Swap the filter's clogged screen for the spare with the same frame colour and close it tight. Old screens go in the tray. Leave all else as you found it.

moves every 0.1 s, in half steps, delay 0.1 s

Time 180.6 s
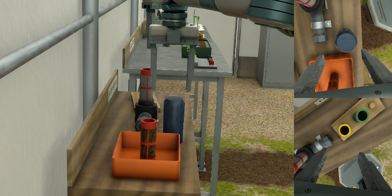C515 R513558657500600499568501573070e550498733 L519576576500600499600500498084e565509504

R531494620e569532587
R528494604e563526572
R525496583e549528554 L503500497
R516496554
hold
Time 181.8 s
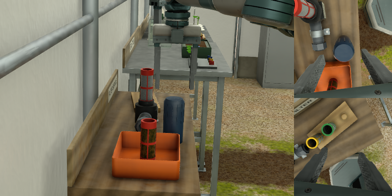C515 R518558679500600500568500573070e564505749 L520576579500600500600500498084e564509506

hold
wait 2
L503520495
L505546495
L505582495
L503598497
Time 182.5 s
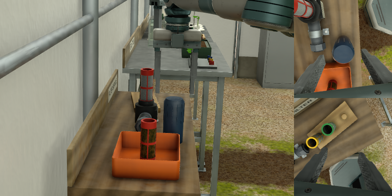C515 R518558679500600500568500573070e564505749 L521582579500600500600500498084e563513505

L503594497
L503574497
L504540499
L504518499
L502502500
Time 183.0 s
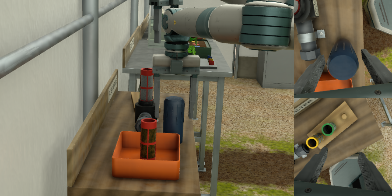C515 R518558679500600500568500573070e564505749 L521597578500600500600500498084e562522504

hold
hold
L502498500500500500460
L502498500500500500460
L504498499500500500460
L503498497500500500460
